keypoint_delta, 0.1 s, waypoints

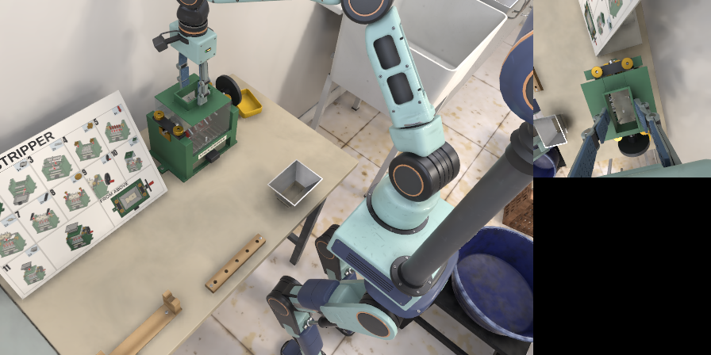R -87 763 829, 0 100 0, -76 0 65, 51. Base. Camera 1749, 11 80 60, 99 -13 0

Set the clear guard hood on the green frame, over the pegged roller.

R500499500508500493493500507 B500500501
